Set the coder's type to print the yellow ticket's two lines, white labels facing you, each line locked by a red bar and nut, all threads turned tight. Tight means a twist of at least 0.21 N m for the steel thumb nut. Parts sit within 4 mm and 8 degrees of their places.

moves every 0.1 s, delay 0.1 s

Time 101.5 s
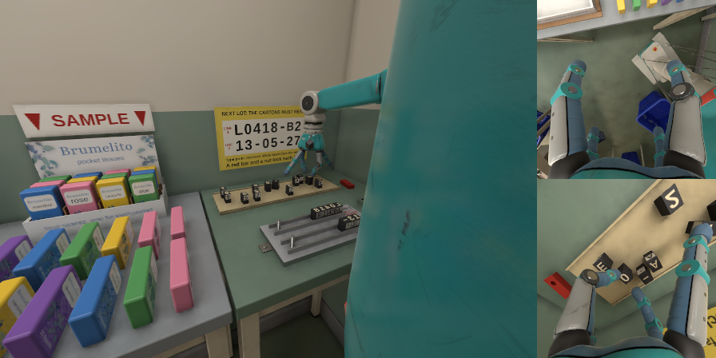C522 R537557413500600500451500587026t500480623i594500611m500519623r406500610e577489355 L414485228500600500551501586126t500573623i573500623m500427623r427500623e397458163 E440522

R500507499
R500508499i502500498
R500507500
R501506500i502500498
Ri502500498
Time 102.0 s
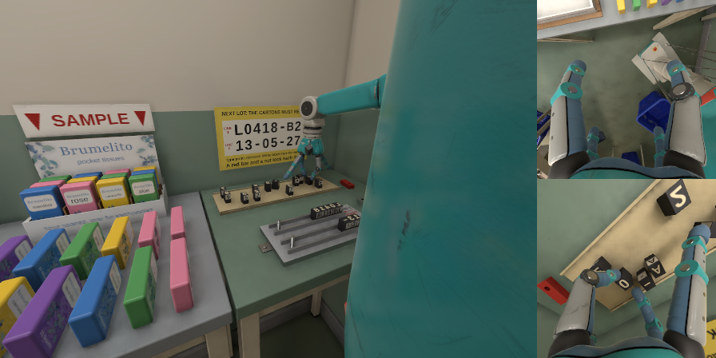C522 R536561413500600500451500587026t500480623i592500612m500519623r406500610e576492354 L414485228500600500551501586126t500573623i573500623m500427623r427500623e397458163 E440522

Ri504500496
hold
hold
Rt500503499m500496499
Rt500512495i502500498m500483492r501500500
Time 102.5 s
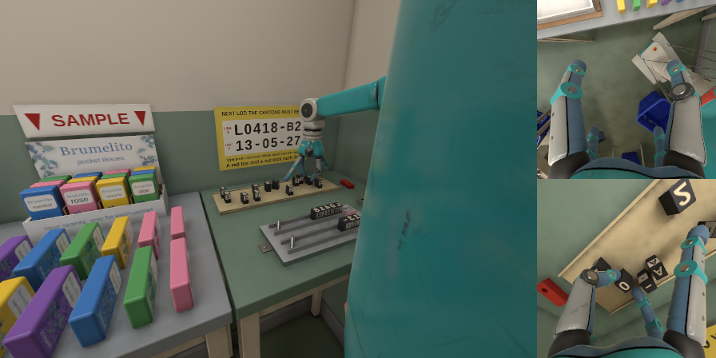C522 R537562413500600500451500587026t500480623i592500612m500519623r405500610e576492354 L414485228500600500551501586126t500573623i573500623m500427623r427500623e397458163 E440522

Rt500505498i504500496m500494497r498500498
Rt500511494i502500498m500484491r501500500
Rt500518489i499500500m500475484r502500501
Rt500519489i497500502m500474483r504500503
R500495500t500519489i497500502m500474483r504500503
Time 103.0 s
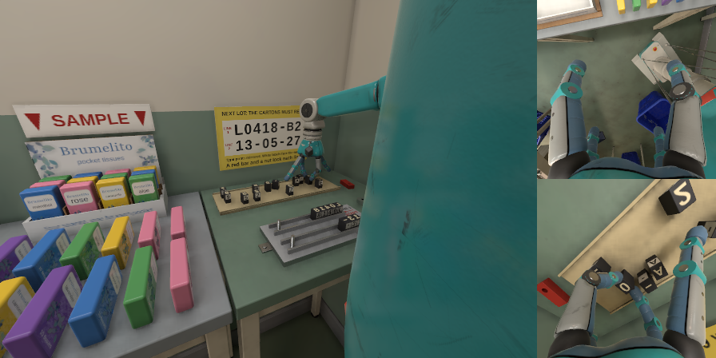C522 R537562413500600500451500587016t500484622i589500615m500514621r411500614e577492354 L414485228500600500551501586126t500573623i573500623m500427623r427500623e397458163 E440522

R500489500i498500501r502500502
R500483499m500475484r501500501
R501480499t500518489i501500499
R501482497500498500500
R501488494500493500500t500517490m500476485
